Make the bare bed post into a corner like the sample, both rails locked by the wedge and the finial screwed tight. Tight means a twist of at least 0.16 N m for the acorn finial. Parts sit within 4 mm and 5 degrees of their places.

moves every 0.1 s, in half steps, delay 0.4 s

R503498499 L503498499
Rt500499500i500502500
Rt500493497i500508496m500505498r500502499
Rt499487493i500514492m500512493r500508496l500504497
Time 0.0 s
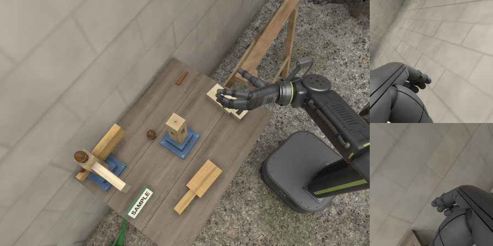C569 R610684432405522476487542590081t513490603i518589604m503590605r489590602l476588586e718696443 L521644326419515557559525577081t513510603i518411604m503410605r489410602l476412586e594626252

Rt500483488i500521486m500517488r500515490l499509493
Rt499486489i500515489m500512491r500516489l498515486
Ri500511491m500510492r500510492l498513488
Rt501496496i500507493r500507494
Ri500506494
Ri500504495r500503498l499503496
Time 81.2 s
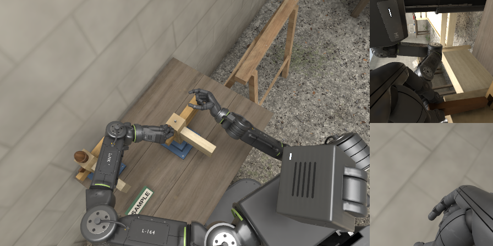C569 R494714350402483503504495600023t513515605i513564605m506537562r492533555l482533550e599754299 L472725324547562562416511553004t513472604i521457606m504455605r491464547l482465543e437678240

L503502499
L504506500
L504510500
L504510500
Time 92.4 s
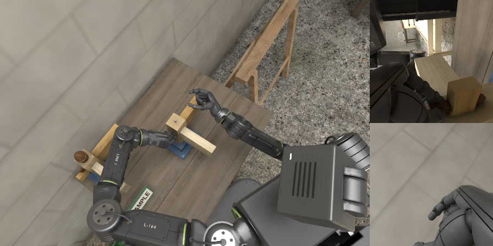C569 R494714350402483503504495600023t513515605i513564605m506537562r492533555l482533550e599754299 L473741324546562563419501558003t514472604i522456606m506455605r491464547l482465543e438685244

hold
hold
L501496498
hold
hold
L503496499
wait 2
R519506512501502492500 L501496498t502488496i498505499m499503499
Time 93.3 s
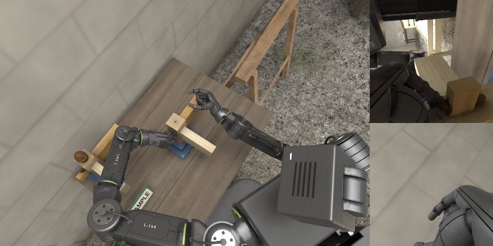C569 R494714350402483503504495600023t513515605i513564605m506537562r492533555l482533550e599754299 L473741324546562563419501558004t514472604i522456606m506455605r491464547l482465543e438685244

R537512527501506481500 Lt499500500i500499500m500501500
R559514547504508469500 Lt500501500i500499500m500499500
R572510558504510463500e581468594 L502494494t500502500i500499500m500499499
R582504569504510458500e589454606 L493484484t500502499i499499500m500498499
R589498574502510456500e594440606 L481470471t500502499i499498500m500497499
R595494576502508456500e597426603 L468454455498498499500t500507500i500490500m500492501r500500501l500500501
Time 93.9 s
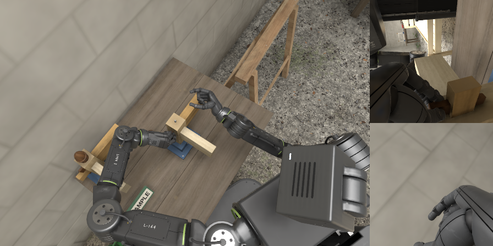C569 R498716353401491505505494600023t513515605i513564605m506537562r492533555l482533550e604753305 L472741324546562563419501559007t514473605i522454607m506453606r491464547l482465543e438685244

R597490577502506456500t499500500e597414596 L459446447496496500500t499512500i500486499m500487500r500502505l501502503
R597486575502504456500e597402588 L450452459487486501500t499516501i500481499m500483501r500501504l501502504
R599482576503504454500e595392576 L447464477478478502500t499517500i499481499m500482500l500501502
R600478574501502453500e593382565 L448478495471470502500t500512500m499487500r500500502l500500501
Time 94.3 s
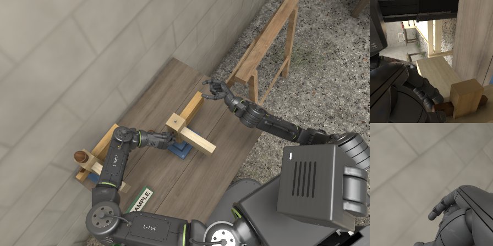C569 R510718364401513510509491599023t513515605i513564605m506537562r492533555l482533550e620744322 L470738321546562563419501558011t514475604i521452606m506451604r491464547l482465543e437682239

R603476573501500453500e590376550 L456488502470466501500t500505500l500500501
R603474566501500455500e585372536 L464496505470464501500r500500502
R606472559499498454500 L471500503470462501500t500499500m500499500r500500502l500500501
R604470547498498456500 L475502503470462499500l500500501
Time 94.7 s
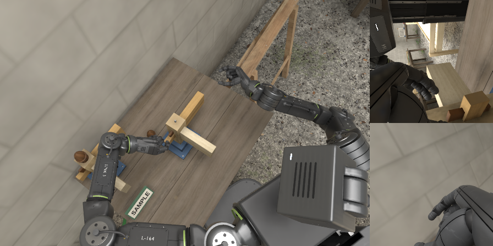C569 R527716377408537513508487599023t512515604i513564605m506537562r492533555l482533550e637727335 L462731315540568561414505551050t512493605i521430606m506431605r491465551l482467547e436679233

R599468539499496459500 L479504505472462500500l500500501
R587470524499496465500 L483508506473462498500r500500501l501500501
R573474512498496471500 L485510505473462498500l501500501
R548482504497498481500 L487510506474462496500l501500501
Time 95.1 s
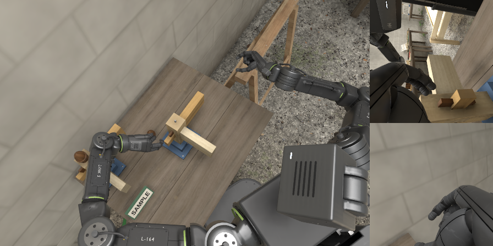C569 R544713388421560512504485599023t512515604i513564605m506537562r492533555l482533550e651705340 L455731316528579555405512530056t512496605i520427605m505426605r491466554l482467548e436677232

L489512506474460496500r500501501l500500501
R507496498500500496500 L491514507474460494500e501490503
L491516505476460495500e500492506
L493516506477460493500e501488503
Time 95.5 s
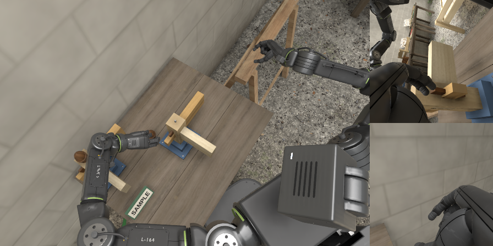C569 R559709393434575510499486599023t512515604i513564605m506537562r492533555l482533550e659691337 L451732317517587546402516506056t513495604i520427605m505426605r492466555l482467549e436676232

L496516505477460493500
L498516506478458491500
L498518506480458492500
L497518507480458490500
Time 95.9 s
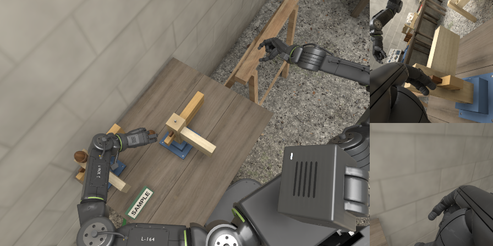C569 R561708393437577510499486599023t512515604i513564605m506537562r492533555l482533550e659690337 L449736318510593535404519478056t513495604i520427605m505426605r492467556l482467550e436674232

L498518506480458490500
L500520506483458489500
L502520505483458489500e499506502
L502520507484458487500e499510502
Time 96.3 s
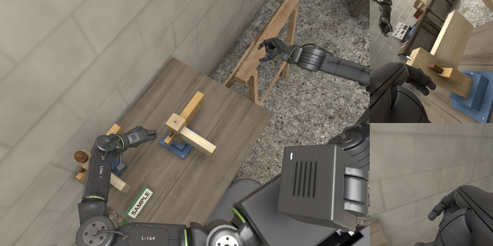C569 R561708393437577510499486599023t512515604i513564605m506537562r492533555l482533550e659690337 L448739319508596526412519456056t513495604i520427605m505426605r492467556l482467550e437673232

L502520507484458487500
L500522506486458486500
L502522507486458486500e499510502
L502522507489458485500
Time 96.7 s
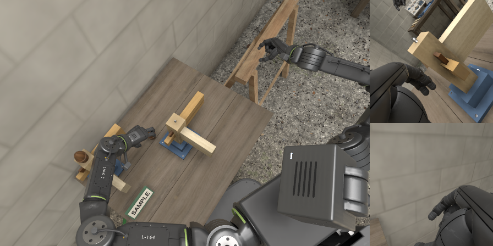C569 R561708393437577510499486599023t512515604i513564605m506537562r492533555l482533550e659690337 L448743320510598516430518431056t513495604i520427605m505426605r492467556l482467550e437674232

L502522505489456485500
L502522505489456485500e499508502
L504522506490456483500
L502522505491458484500
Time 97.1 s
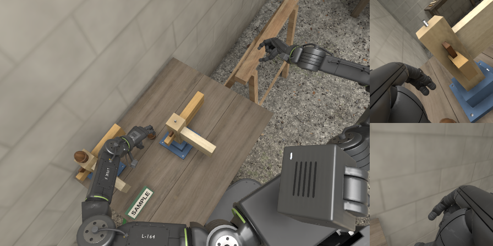C569 R561708393437577510499486599023t512515604i513564605m506537562r492533555l482533550e659690337 L448746321514598510447516417056t513495604i520427605m505426605r492467556l482467550e436675232

L502522505494458483500
L502522507494458483500
L502522507494456483500
L503522508494456483500
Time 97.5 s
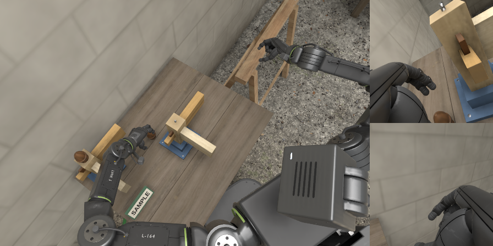C569 R561708393437577510499486599023t512515604i513564605m506537562r492533555l482533550e659690337 L449751323522597508475514404056t513495604i520427605m505426605r492467556l482467550e436676233

L503522508495456481500
L503520508497458480500
L502520507499458480500
L500520506499458480500
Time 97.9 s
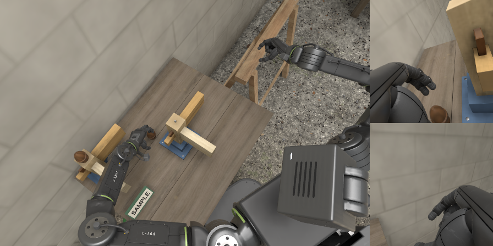C569 R561708393437577510499486599023t512515604i513564605m506537562r492533555l482533550e659690337 L449754324529595511498512401056t513495604i520427605m505426605r492467556l482467550e437674235

L500520506499458480500
L499518508502458479500
L498518510502458479500e499522504
L496516511504458480500e499530502
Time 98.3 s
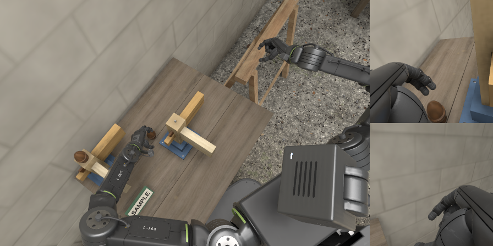C569 R561708393437577510499486599023t512515604i513564605m506537562r492533555l482533550e659690337 L450758326537591517524509403056t513495604i520427605m505426605r492467556l482467550e437673238

L494512510504460480500e497530497
L494510510505466483500e500532494
L494506509503472486500e499526491
L496504505
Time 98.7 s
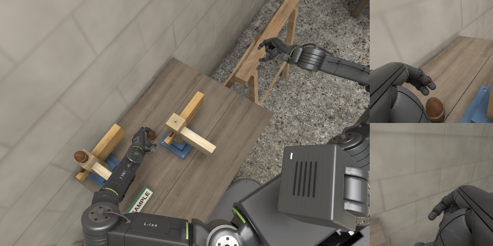C569 R561708393436577510499486599023t512515604i513564605m506537562r492533555l482533550e659690337 L450761328542586527548504412056t513495604i520427605m505426605r492467556l482467550e437676240

L497500501501492496500
hold
hold
hold
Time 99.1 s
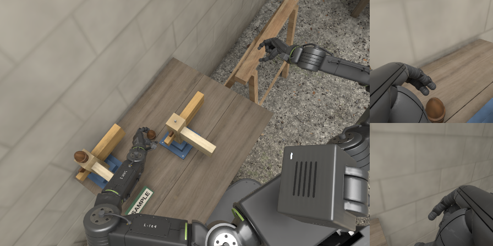C569 R561708393437577510499486599023t512515604i513564605m506537562r492533555l482533550e659690337 L449763330544582537564500423056t513495604i520427605m505426605r492467556l482467550e437680239

hold
hold
hold
L499500497
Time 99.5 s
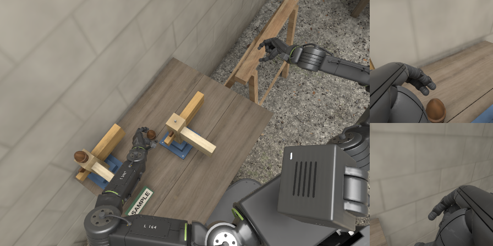C569 R561708393437577510499486599023t512515604i513564605m506537562r492533555l482533550e659690337 L448763331545581538566500424056t513495604i520427605m505426605r492467556l482467550e437681238

hold
hold
L501498498
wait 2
L493518508
L484538519
L475558531e509564525
R499500497 L473564535
L479566531
L490562524502498501500
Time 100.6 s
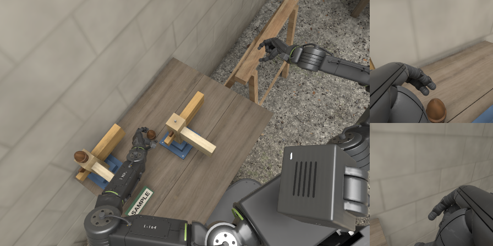C569 R561708393436577510499486599023t512515604i513564605m506537562r492533555l482533550e659690337 L448764331545581538565500424056t513495604i520427605m505426605r492467556l482467550e437683240

L500554515
L505542509
L505526504
L504512501
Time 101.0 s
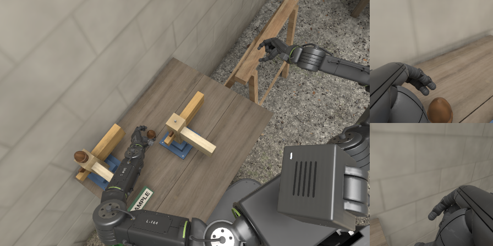C569 R561709393437577510499487599023t512515604i513564605m506537562r492533555l482533550e659690337 L443775337545581538565499424056t513495604i520427605m505426605r492467556l482467550e439695244

hold
hold
hold
Lt500497500i500503500m500503500
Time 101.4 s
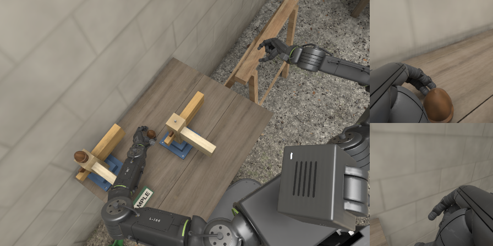C569 R561708392437577510499486599023t512515604i513564605m506537562r492533555l482533550e659690337 L444782339545581539566500425056t513495604i520427605m505426605r492467556l482467550e441701246

Lt500495500i500505500m500505500
Lt500495500i500505500m500505500
Lt500495500i500505500m500505500
Lt500495500i500505500m500505500
Li500505500m500505500
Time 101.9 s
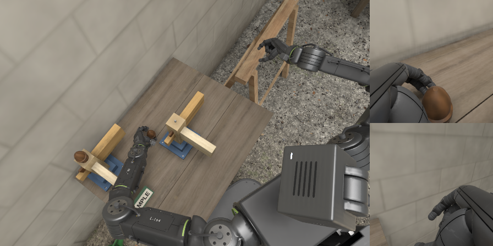C569 R561709393437577510499486599023t512515604i513564605m506537562r492533555l482533550e659690337 L444782339544581539566500425051t513493604i520429605m505429605r492467556l482467550e441701246

Lt500496500i500505500m500505500
Lt500496500i500505500m500505500
Lt500501500i499500500m500505500
Lt500496500i499502500m500501500
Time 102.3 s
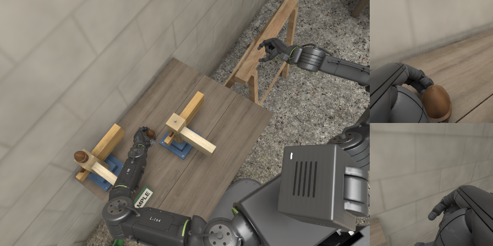C569 R561708393437577510499486599023t512515604i513564605m506537562r492533555l482533550e659690337 L444782339544581539566500425040t513488604i520435605m505435605r492467556l482467550e441701246

Lt501489498i499505499m500503499r500500498l500500499
Lt501482497i499508499m500505498l501500498
Lt501487498i500506499m500505498r500500497
Lt501486498i499509499m500507498l501500498
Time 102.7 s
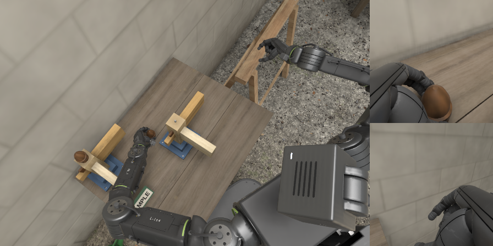C569 R561708393436577510499486599023t512515604i513564605m506537562r492533555l482533550e659690337 L444782339544581539566500425038t513488605i520437605m505439606r492467556l482467550e441701246

Li499509498r500500498l501500498
Lr500500498
Lt501485497r500500498l500500498
Lt501484497r500500498l500500498
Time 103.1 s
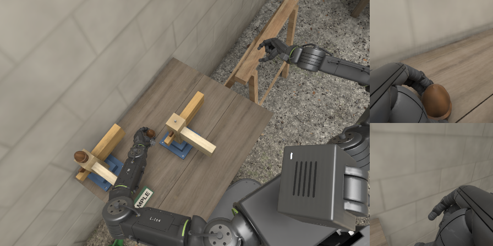C569 R561708393437577510499486599023t512515604i513564605m506537562r492533555l482533550e659690337 L444782339544581539566500425035t513485604i520437606m505439605r492467553l483467548e441701246

Lr500500498
Lt502483497r500500498l500499498
Li499509498r500499498
L502488501m500507498
L504470501500498500500t502482496l500499499
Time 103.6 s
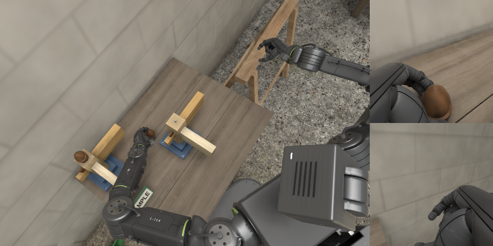C569 R561708393437577510499486599023t512515604i513564605m506537562r492533555l482533550e659690337 L444782339544581539566500425034t512486605i520438605m505439605r492467550l482467544e441701246

L509446506499496502500i499510498r500499499
L510424506499494502500
L515404510498490499500t502481496m500508498
L517388511498486499500r499499499
L522378511498482499500e491412496
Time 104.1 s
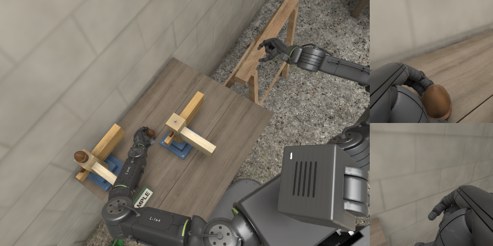C569 R561709393437577510499486599023t512515604i513564605m506537562r492533555l482533550e659690337 L445778340544581539567500425034t512485604i520438605m505439605r492466548l482466543e440697246

L524374510498480499500e493432484
L529374509496478499500e497444481
L531372508496478499500e500442489
L534374507498478499500e503438497
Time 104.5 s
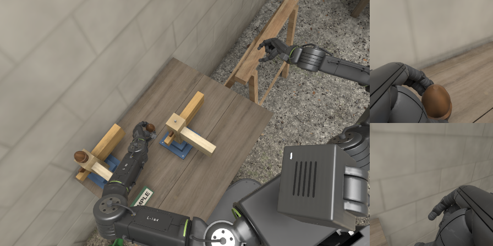C569 R561709393436577510499486599023t512515604i513564605m506537562r492533555l482533550e659690337 L447763342541581542571500430034t512485604i520438605m505439605r491465547l482465543e438683246

L534372507498476499500
L536372506500474500500
L540372503500474500500e512438509
L543372500500472500500e516436515
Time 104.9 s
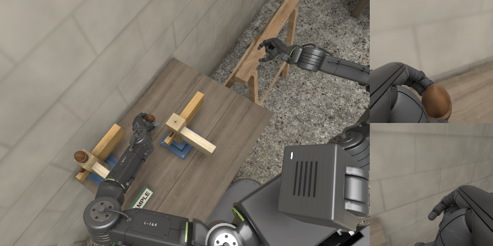C569 R561709392437577510499486599023t512515604i513564605m506537562r492533555l482533550e659690337 L451742343536582546580499440034t512485604i520438605m505439605r491465547l482465543e438673243

L546374499500472500500e520434521
L550376494502470501500e524432522
L556380488502470501500e531422525
L562394479502474501500e532424521
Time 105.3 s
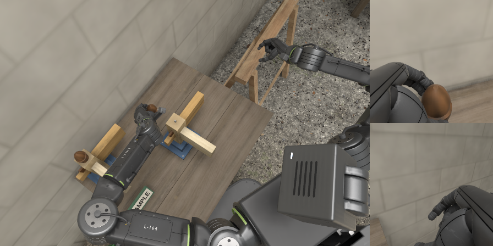C569 R561709393436577510499486599023t512515604i513564605m506537562r492533555l482533550e659690337 L457721345528582550588499452034t512485604i520438605m505439605r491465547l482465543e439662244

L568412469502482501500e535430516
L557440469502488501500e528444507
L537468478
L515486489
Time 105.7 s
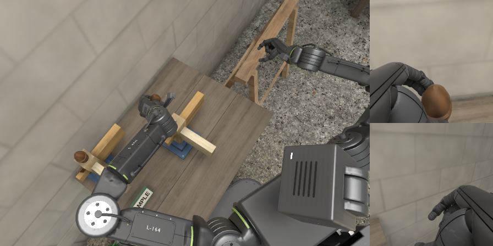C569 R561709393437577510499486599023t512515604i513564605m506537562r492533555l482533550e659690337 L466699343518581556595499470034t512485604i520438605m505439605r491465547l482465543e443650247

hold
hold
hold
hold
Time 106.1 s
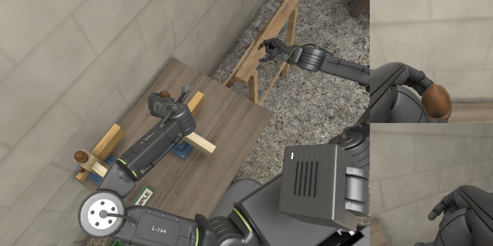C569 R561708392436577510499486599023t512515604i513564605m506537562r492533555l482533550e659690337 L473692339515581557597500475034t512485604i520438605m505439605r491465547l482465543e447643247

R501506496e500508500 L501508496e501510503
R501522498e499524502 L501524498e501524503
R501542498e500542500 L499544497e501542503
R501558498e500554500 L499558497e499554504
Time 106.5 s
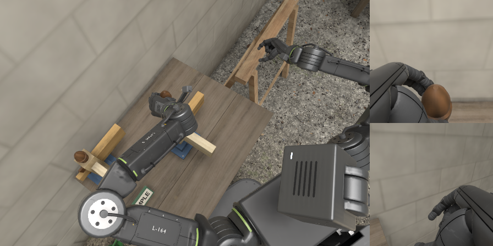C569 R561709393436577510499486599023t512515604i513564605m506537562r492533555l482533550e659690337 L473692339515581557597500475034t512485604i520438605m505439605r491465547l482465543e447643247

R501560498e500556500 L499560497e499558504
R501560498e500556500 L501560498e499558504
R500554496e499558502 L501554496e499556502
R500552496e497558501 L501552496e499554502
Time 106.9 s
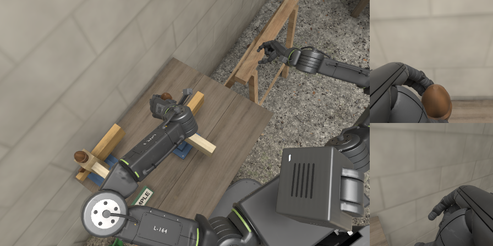C569 R561715393436577510499486599023t512515604i513564605m506537562r492533555l482533550e659695337 L473698339515581557597500475034t512485604i520438605m505439605r491465547l482465543e447648248

R500548496e497554501 L500548496e500550500
R501536498e497550501 L499538497e503546499
R501520498e497536503 Le503530497
Lt503481496r500499500
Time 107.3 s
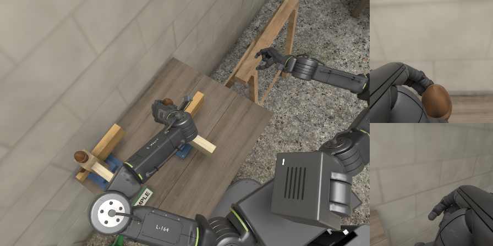C569 R561725393436577510499486599023t512515604i513564605m506537562r492533555l482533550e659705337 L473708339515581557597500475034t512485604i520438605m505439605r491465547l482465543e447658248

hold
hold
hold
L502502494
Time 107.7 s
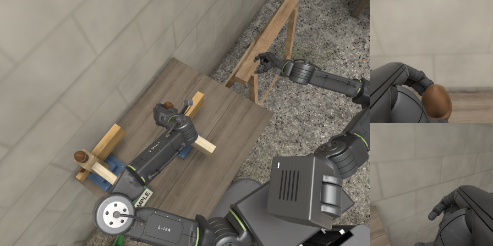C569 R561729393436577510499486599023t512515604i513564605m506537562r492533555l482533550e659711337 L473713339515581557597500475034t513485604i520438605m505439605r491464547l482465543e447664247

L513510484
L524518471e504492500
L529526464e509484499
L526528467e508486501
L518522477e504494501
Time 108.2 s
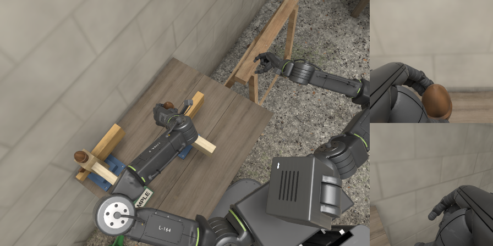C569 R561729393436577510499486599023t512515604i513564605m506537562r492533555l482533550e659711337 L473713339515581557597500475034t513486605i520438605m505440605r491464547l482465543e447664247

hold
L502502494500500500500
hold
hold
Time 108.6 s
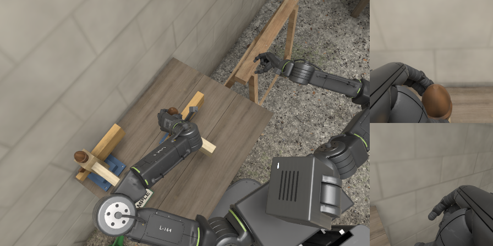C569 R561729393436577510499486599023t512515604i513564605m506537562r492533555l482533550e659711337 L478717334515581557597500475034t513486605i520438605m505440605r491464547l482465543e448662247

hold
L499502497
L497506497
L498510495503500499500
L496510494
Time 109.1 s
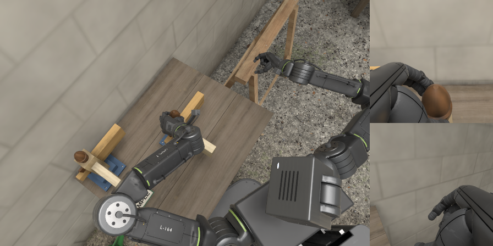C569 R561729393436577510499486599023t512515604i513564605m506537562r492533555l482533550e659711337 L478718333515581557597500475034t513486605i520438605m505440605r491464547l482465543e448662247

L498508495
L498506495503500499500
hold
L501506498t501481495
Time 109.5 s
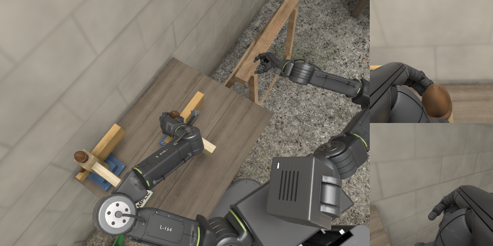C569 R561729393436577510499486599023t512515604i513564605m506537562r492533555l482533550e659711337 L478719333515580558597500475034t513486605i520438605m505440605r491464547l482465543e448663247

L501508498
L501512498
L499510497
L499510497
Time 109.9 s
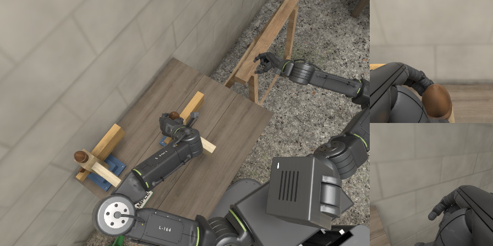C569 R561729393436577510499486599023t512515604i513564605m506537562r492533555l482533550e659711337 L478720333515580559597500475034t513485604i520438605m505440605r491464547l482465543e447664247

L499510497
L500512496
hold
L499506497
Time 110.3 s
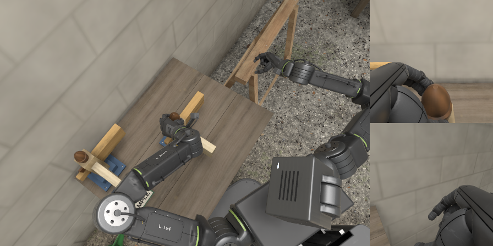C569 R561729393436577510499486599023t512515604i513564605m506537562r492533555l482533550e659711337 L478722333515580559597500475034t513485604i520438605m505440605r491464547l482465543e447665247

L499498497
hold
hold
hold
